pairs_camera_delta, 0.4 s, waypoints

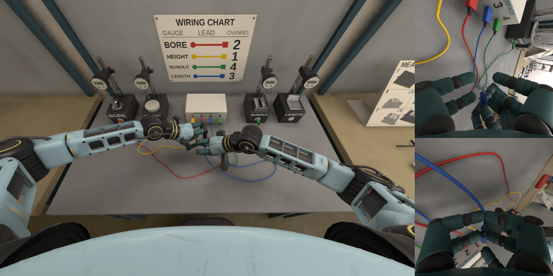R -24 47 607, -69 19 70, -72 -13 -68, 0, tips 19 -5 108, 19 6 107, -19 11 108, -19 -11 108. L -15 -2 626, 73 15 67, 61 -59 -54, 23, tips 19 20 109, 19 -19 109, -19 -20 109, -19 20 109. Base. Head 0 57. Camera 618, 0 -54 -84

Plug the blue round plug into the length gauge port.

R: position x=+33 y=-3 z=+8 rotation rx=+1.5 ry=+7.9 rz=-2.6 thumb thumb_x=+0 thumb_y=+12 thumb_z=-11 index index_x=+0 index_y=-17 index_z=-16 middle middle_x=+0 middle_y=-20 middle_z=-19 ring ring_x=+0 ring_y=+19 ring_z=-19 | L: position x=-67 y=-15 z=-26 rotation rx=+0.5 ry=-5.4 rz=+2.2 grip=+3 thumb thumb_x=+0 thumb_y=+1 thumb_z=+0 index index_x=+0 index_y=-2 index_z=+0 middle middle_x=+0 middle_y=-1 middle_z=+0 ring ring_x=+0 ring_y=+2 ring_z=+0 | base forward=+0 left=+0 turn_left=+0.0 | head pan=-0.1 tilt=-0.1
